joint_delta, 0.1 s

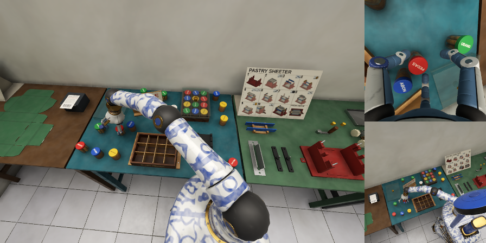R joints -39 77 35 40 -24 57 17, 460 573 70, -5 30 -95, 78 61 16, 70, tips 0 -43 147, 37 22 147, -37 22 147. Torso joints 581. Base. Camera 13 157 795, 58 5 -81, 8 -100 0

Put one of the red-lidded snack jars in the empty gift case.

R500503499501500496499501t500500500i500500500m500500500 B500500500
